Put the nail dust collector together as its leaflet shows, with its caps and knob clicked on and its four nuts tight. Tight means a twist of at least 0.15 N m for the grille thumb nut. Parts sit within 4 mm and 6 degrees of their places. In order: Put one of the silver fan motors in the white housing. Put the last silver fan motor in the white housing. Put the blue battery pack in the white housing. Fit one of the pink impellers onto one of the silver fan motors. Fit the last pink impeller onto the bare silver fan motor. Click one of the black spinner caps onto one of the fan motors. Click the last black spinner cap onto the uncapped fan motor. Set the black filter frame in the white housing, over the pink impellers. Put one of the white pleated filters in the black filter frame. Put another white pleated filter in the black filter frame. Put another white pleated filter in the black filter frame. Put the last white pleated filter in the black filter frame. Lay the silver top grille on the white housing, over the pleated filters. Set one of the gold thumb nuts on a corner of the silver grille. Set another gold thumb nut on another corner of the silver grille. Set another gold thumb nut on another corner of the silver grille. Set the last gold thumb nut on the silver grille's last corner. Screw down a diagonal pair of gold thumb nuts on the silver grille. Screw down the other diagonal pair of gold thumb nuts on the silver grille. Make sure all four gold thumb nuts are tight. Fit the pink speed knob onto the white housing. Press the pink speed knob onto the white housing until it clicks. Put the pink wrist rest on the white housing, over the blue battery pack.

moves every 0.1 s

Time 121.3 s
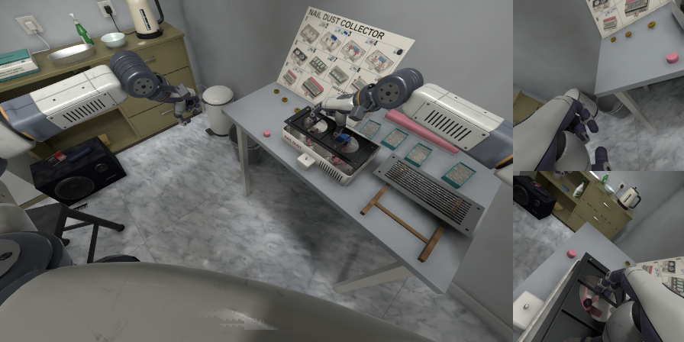C555 R556606366496600507434492575065t514508624i524587626m506588625r490543556l478542551e621562278 L451604374500600500463500407011t517471606i518434608m507457574r490460566l479460559e380561296 E514554

R500501500500500500500
hold
hold
hold
R499500499501501500500
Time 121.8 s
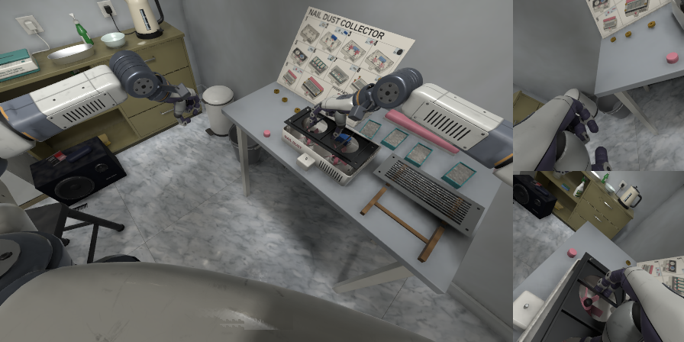C555 R556606366496600507434492575065t515508624i524587625m506588625r490543556l478542551e621562278 L451604374500600500463500407011t517471606i518434608m507457574r490460566l479460559e380561296 E514554

hold
R500500500500501501500
R500500501
hold
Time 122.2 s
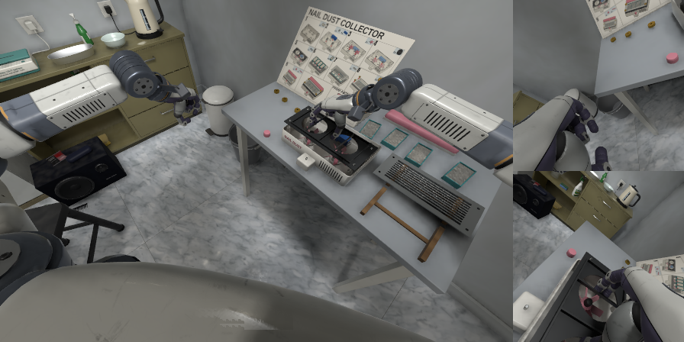C555 R556606366496600507435492576065t515508624i524587625m506588625r490543556l478542551e621562278 L451604374500600500463500407011t517471606i518434608m507457574r490460566l479460559e380561297 E514554

hold
R499499499
hold
R500500498
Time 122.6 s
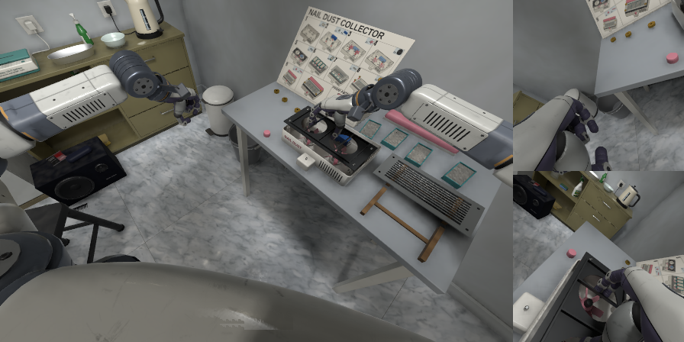C555 R555606366496600507435492576065t515508624i524587625m506588625r490543556l478542551e621563278 L451604374500600500463500407011t517471606i518434608m507457574r490460566l479460559e380561296 E514554

hold
R501500499
R501499500
R501500501
R500501501
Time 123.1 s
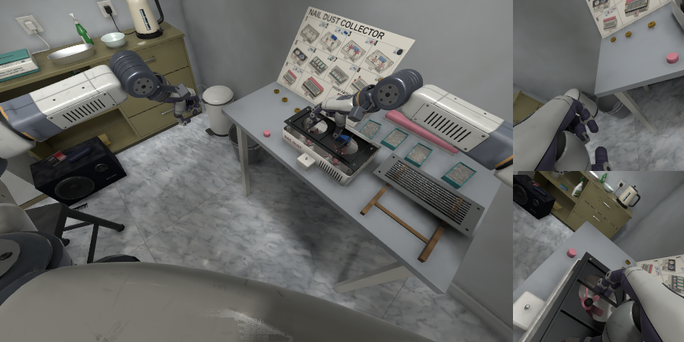C555 R556607366496600507435492576065t515508624i524587625m506588625r490543556l478542551e621563278 L451604374500600500463500407011t517471606i518434608m507457574r490460566l479460559e380561296 E514554

R499502500
hold
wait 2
R500500500
R501501501
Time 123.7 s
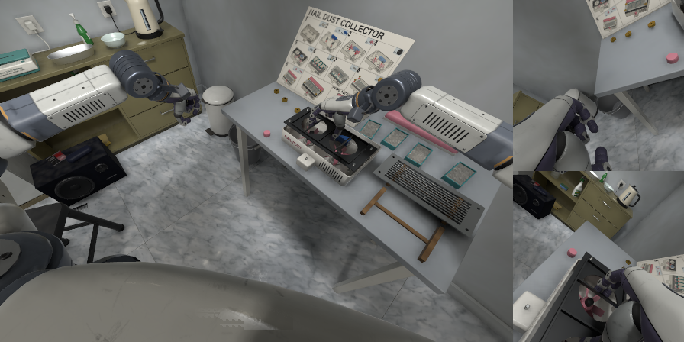C555 R556607366496600507435492576065t515508624i524587625m506588625r490543556l478542551e621563278 L451604374500600500463500407011t517471606i518434608m507457574r490460566l479460559e380561296 E514554

R501505501
R500508500
R500510500
R500511500
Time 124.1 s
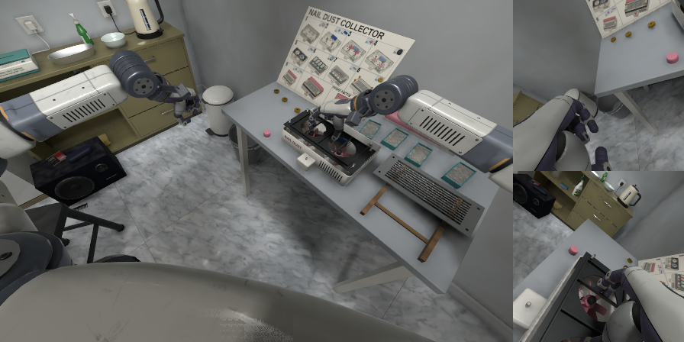C555 R556610366495600507435492576065t515508624i524587625m506588625r490543556l478542551e621564278 L451604374500600500463500407011t517471606i518434608m507457574r490460566l479460559e380561296 E514554

R500511500
R500510500t504536493i498480498
hold
R500502500
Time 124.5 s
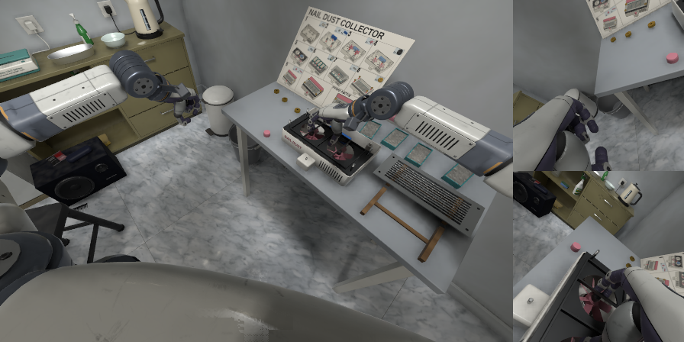C555 R556614366495600507435492576065t516508625i524587625m506587625r490543556l478542551e621566278 L451604374500600500463500407011t517471606i518434608m507457574r490460566l479460559e380561297 E514554

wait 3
Rt503528496i499485499m499487498
Rt501510500i500495500m500496500
R500500500t500499500i500501500m500501500
Rt500497500i500503500m500503500
Rt500496500i500505500m500505500
Rt500490499i500509500m500510500r500498503l500499504
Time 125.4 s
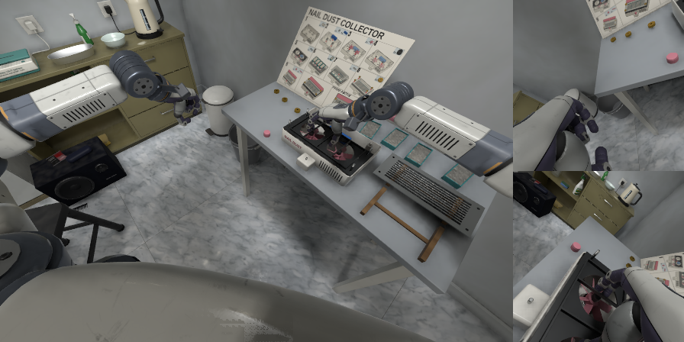C555 R556614366496600507435492576072t516504625i524591625m506591625r490543556l478542551e621566278 L451604374500600500463500407011t517471606i518434608m507457574r490460566l479460559e380561297 E514554

Rt500493500i500505500m500505500r500498506l500499503
Rt500497500i499501500m500501500r500499504l501498505
R500500500500500501500r500500502l501500503
R500499500m500498500r500500502l500501503
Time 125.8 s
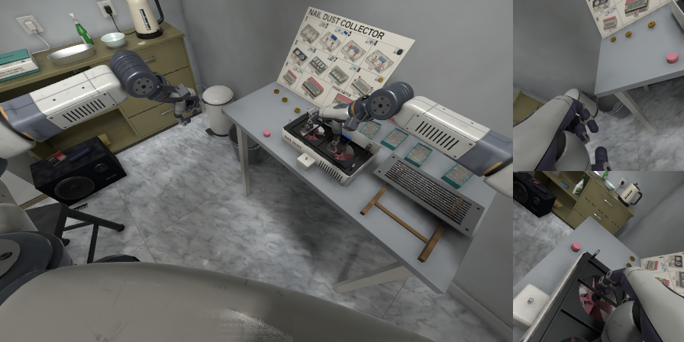C555 R556614366496600507435492576083t515498624i524595625m506596625r490541561l478540555e621566278 L451604374500600500463500407011t517471606i518434608m507457574r490460566l479460559e380561297 E514554

Rt500501500i500499500l500500503
Rr500500502l500500502
Rr500500502
Rr500500502l501499501
Rr500500502
hold
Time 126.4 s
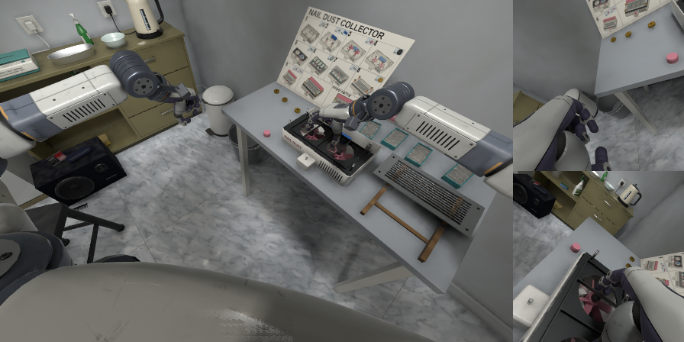C555 R556613366495600507435491576081t515499624i523594625m506594625r490541565l479539559e621566278 L451604374500600500463500407011t517471606i518434608m507457574r490460566l479460559e380561297 E514554

R500497500r500499501
R500493500
R500491500
hold
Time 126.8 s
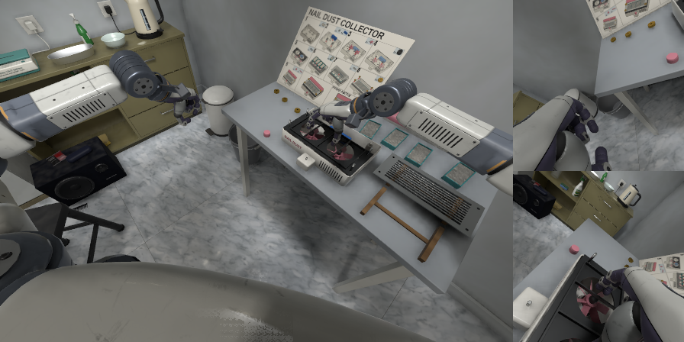C555 R556611366495600507435491576081t515499624i523594625m506594625r490540566l479539559e621565278 L451604374500600500463500407011t517471606i518434608m507457574r490460566l479460559e380561297 E514554

R500498500
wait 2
Rt500499500i500502499
Rt500491498i500512496m500506498r500500506l500500502
Rt500478493i499524490m499519494r498510529l500500517
Rt500470486i498526487m498528488r495545548l496519540
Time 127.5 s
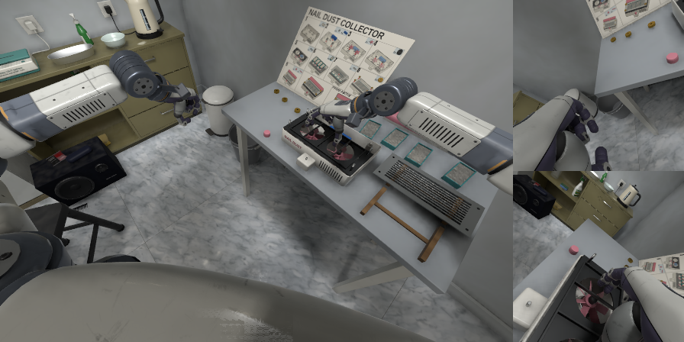C555 R556611366495600507435491576096t516489622i523607621m506602623r490540576l479538564e621565278 L451604374500600500463500407011t517471606i518434608m507457574r490460566l479460559e380561297 E514554

Rt501475484i498522486m498527486r495578535l492561538
Rt500484487i499513490r495577508l488582507
Ri499507495m500509494r502542493l494561487
Rr503516493l499527483
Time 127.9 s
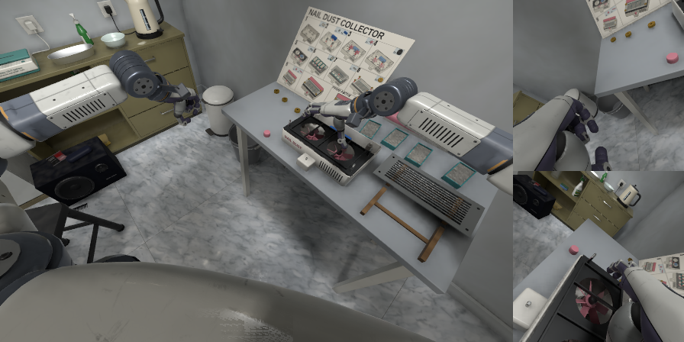C555 R556611366495600507435491576096t516464607i521629607m504629609r484623609l468616593e621565278 L451604374500600500463500407011t517471606i518434608m507457574r490460566l479460559e380561297 E514554

Rr503508495l502508492
R501497500t500508507i500488510m500488510r501492508l503493507
R503491500t500512510r501490509
R510486499i500487510m500487510r500488509l502491509
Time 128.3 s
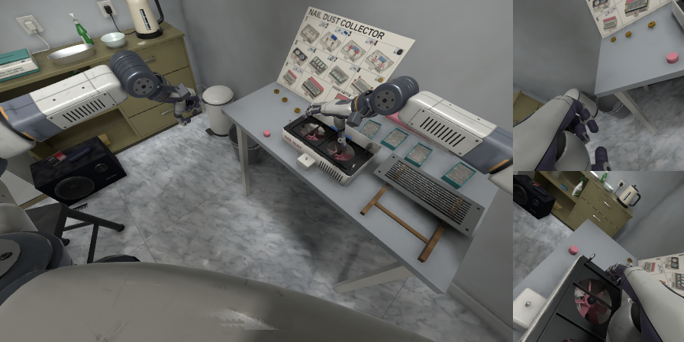C555 R556610366495600507435491576096t515470612i521621615m504622616r487620613l471616593e621565277 L451604374500600500463500407011t517471606i518434608m507457574r490460566l479460559e380561296 E514554

R521485497499500500500t500509506i500487509m500487508r500487508l501489509
R532487496i500487508m500487507r500488506l500489508e512492488
R540490496499499500500t500504502i500484506m500487504r500488504l500488508e513493486
R544493496499499500500t500503502i500485503m500488502r500488501l500491505e514494483
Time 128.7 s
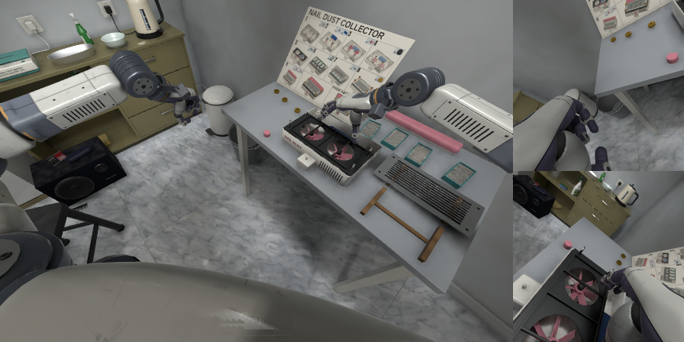C555 R567604365495600506435492576096t515479619i521605624m504606625r488606621l472602604e625562273 L451604374500600500463500407011t517471606i518434608m507457574r490460566l479460559e380561297 E514554

R545497495t500506503i500491501m500488500r500487500l501491504
R546499495498500500500t500508504i500488500m500488500r500487500l501492503
R546500495t500512504i500489500m500488500r500489500l500492503
R546500495498500500500t500511503i500496500m500495500r500494500
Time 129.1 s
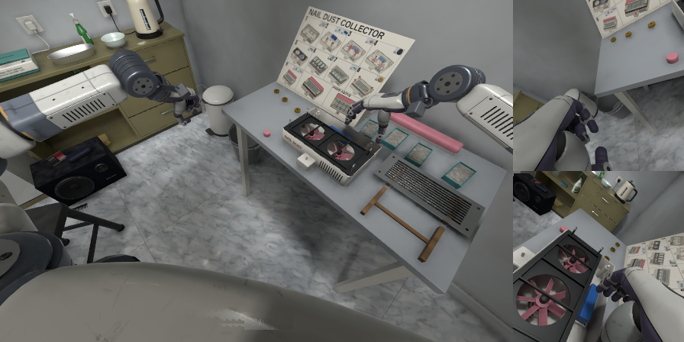C555 R585603363495600504435493575086t515488623i521588626m504590625r488589621l473591608e630562267 L451604374500600500463500407011t517471606i518434608m507457574r490460566l479460559e380561297 E514554

R545500495t500509502i500497500m500495500r500497500
R546500495498499500500t499513500
R546500495t500512500
R545500495t500507500i501500500m499500500e504496495
